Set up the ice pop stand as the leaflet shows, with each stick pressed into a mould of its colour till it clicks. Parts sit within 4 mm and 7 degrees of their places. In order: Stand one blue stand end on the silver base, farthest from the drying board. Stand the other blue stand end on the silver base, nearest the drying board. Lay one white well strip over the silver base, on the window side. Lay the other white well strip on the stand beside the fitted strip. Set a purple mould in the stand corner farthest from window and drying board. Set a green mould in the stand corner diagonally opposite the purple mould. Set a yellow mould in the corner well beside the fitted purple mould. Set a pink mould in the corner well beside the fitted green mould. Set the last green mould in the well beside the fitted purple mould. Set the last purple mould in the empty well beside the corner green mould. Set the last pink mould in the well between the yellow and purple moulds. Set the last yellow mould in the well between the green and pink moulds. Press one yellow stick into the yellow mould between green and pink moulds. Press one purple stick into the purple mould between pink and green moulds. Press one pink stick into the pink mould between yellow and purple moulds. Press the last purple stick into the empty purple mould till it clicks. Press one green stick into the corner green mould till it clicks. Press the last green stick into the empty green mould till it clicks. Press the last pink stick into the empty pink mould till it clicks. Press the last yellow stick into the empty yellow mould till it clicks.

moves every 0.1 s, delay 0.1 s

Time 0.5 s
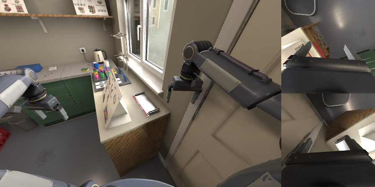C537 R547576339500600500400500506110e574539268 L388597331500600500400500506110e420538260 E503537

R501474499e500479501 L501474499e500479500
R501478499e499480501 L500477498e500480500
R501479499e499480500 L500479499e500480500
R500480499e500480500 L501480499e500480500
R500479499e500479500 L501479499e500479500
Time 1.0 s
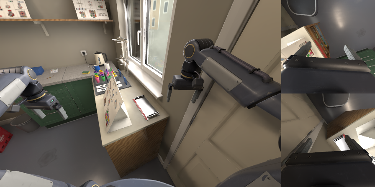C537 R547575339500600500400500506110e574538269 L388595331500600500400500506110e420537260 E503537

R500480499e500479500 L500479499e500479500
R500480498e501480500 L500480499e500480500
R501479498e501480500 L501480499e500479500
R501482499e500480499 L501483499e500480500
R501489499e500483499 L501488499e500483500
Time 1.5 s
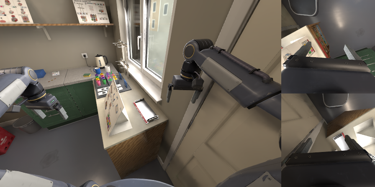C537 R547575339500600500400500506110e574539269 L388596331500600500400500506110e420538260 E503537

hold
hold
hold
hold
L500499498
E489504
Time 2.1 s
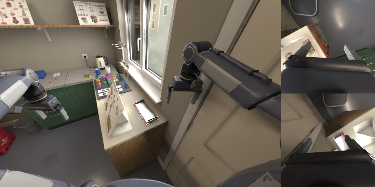C537 R547577339500600500400500506110e574538268 L388597331500600500400500506110e420537260 E503537

E463512
E430523
E398533
E378540
E374541
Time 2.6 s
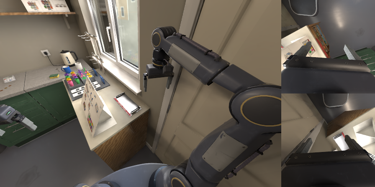C543 R511575350500600500403500475110e559536291 L362596294500600500403500475110e415535235 E485543

E385537
E413528
E449516
hold
hold
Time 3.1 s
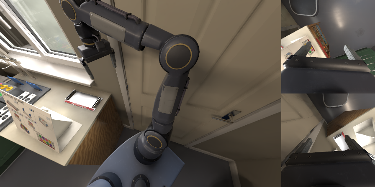C553 R452572344500600500428500431110e523533316 L350593222500600500428500431110e424533197 E456552

hold
hold
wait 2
R505504501503505502500
R510509502507511503500
R516514504512518505500
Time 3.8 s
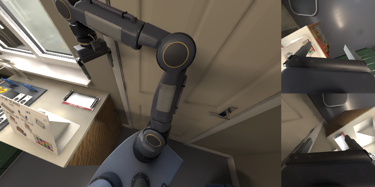C553 R452573344499600502427501432110e523533316 L350593220500600500429500430110e425533196 E455553

R520519506516523506500
R523521507517525507500
R523520507516525507500 L501499500
R523520507517526507500
R522519506516524507500
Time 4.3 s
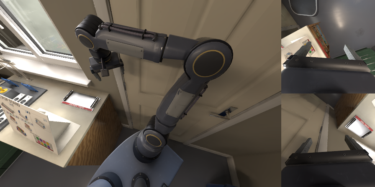C553 R463585348496594534403505475110e542533305 L350593221500600500429500430110e424533196 E455553

R518514504512519506500
R512509503508512503500
R506504501504506501500
hold
hold
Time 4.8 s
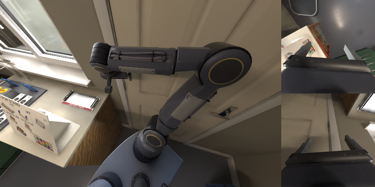C553 R469591350500587550400500501110e545534303 L350593221500600500429500430110e425533196 E455553

R502500500500500500500
hold
hold
B499504500
B498512499
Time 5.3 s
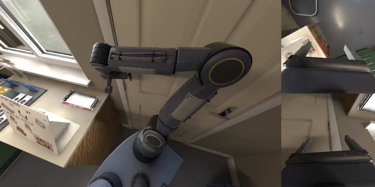C553 R469591350500587550400500501110e545534302 L350593220500600500429500430110e424533196 E455553

B497521498
B496529497
B494537497
B493544496
B492551496
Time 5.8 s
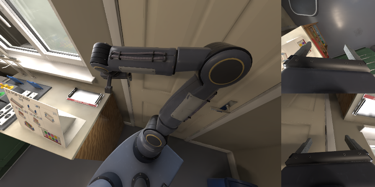C553 R469591350500587550400500501110e545534302 L350593220500600500429500430110e424533196 E455553

B492555495
B491561494
R499499498 B491563494
B490567494
B490568494
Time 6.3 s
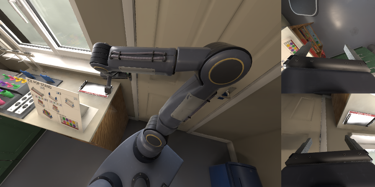C553 R469591350500587550400500501110e545534303 L350593220500600500429500430110e424533196 E455553

B490568494
B490569494
B490565495
B490563495
B491559495
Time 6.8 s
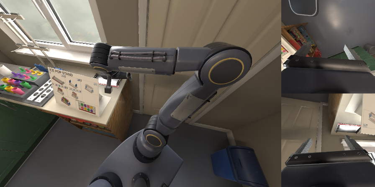C553 R469591350500586550400500501110e548534306 L350593221500600500429500430110e427533199 E455553

B492555495
B493548496
B494541496
B494535497
B496526498
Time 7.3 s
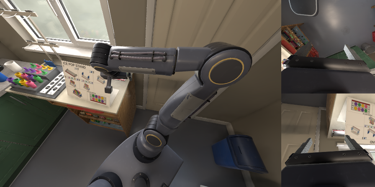C553 R470591350500586550400500501110e546534303 L350593221500600500429500430110e425533197 E455553

B497518498
B499509499
B501504500
B504503500
B508506498
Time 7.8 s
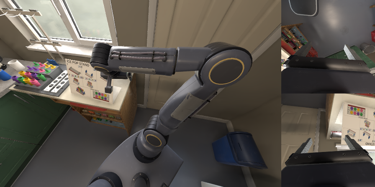C553 R469591350500587550400500501110e545534303 L350592221500600500429500430110e424533196 E455553

B513509498
B518513497
B522516496
B526519496
B530522496
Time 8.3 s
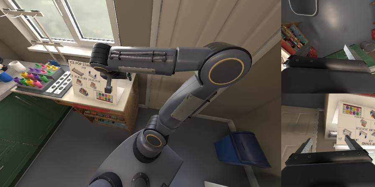C553 R469591350500587550400500500110e545534303 L350593221500600500429500430110e424533196 E455553

B534524495
B538528493
B540530493
B543532493
B547533493
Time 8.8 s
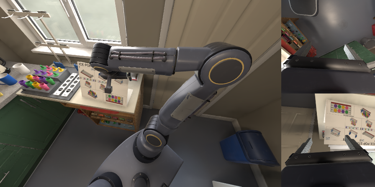C553 R469591350500587550400500500110e548534303 L350593221500600500429500430110e427533196 E455553

B551536492
B553538492
B555540491
B554540491
B557542491
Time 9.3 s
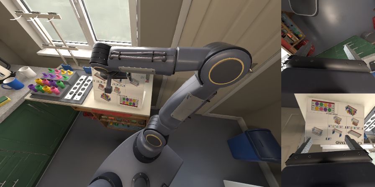C553 R469591350500587550400500501110e545534303 L350593221500600500429500430110e424533196 E455553

B558542491
B560543490
R500500500 B560543490
B559543491
B559543491
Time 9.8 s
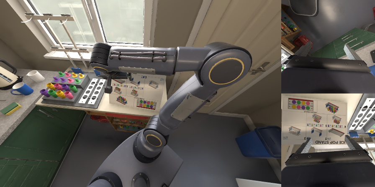C553 R469591350500587550400500501110e545534303 L350593221500600500429500430110e424533196 E455553

B558542491
B557541491
B556541491
B553539491
B552538492
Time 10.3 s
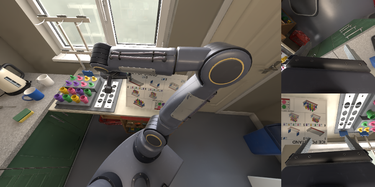C553 R470591350501587550400500501110e549534303 L350593221500600500429500430110e429533195 E455553

B550536492
B547534492
B544532493
B541530494
B539528494
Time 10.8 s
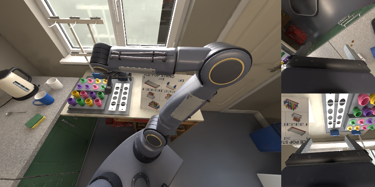C553 R470591350500587550400500501110e548534303 L350593221500600500429500430110e428533196 E455553

B535525494
B530522495
B526519496
B522516497
B517513497
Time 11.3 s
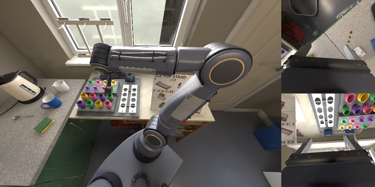C553 R470591349500587550400500501110e546534303 L350593220500600500429500430110e425533196 E455553

B514510498
B509507499
hold
hold
hold
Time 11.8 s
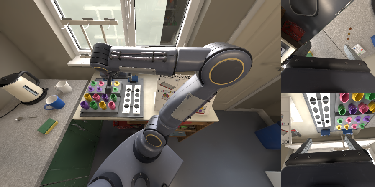C553 R470591349501587550400500501110e546534303 L350593220500600500429500430110e425533196 E455553

hold
hold
hold
hold
R500500501
R496505507
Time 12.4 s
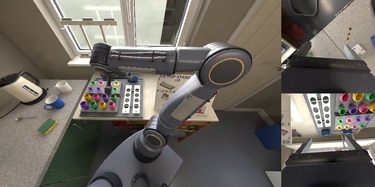C553 R469591350500587550400500501110e545534303 L350593221500600500429500430110e424533196 E455553

R489510514
R481517524
R474522532
R472524536
R472524536
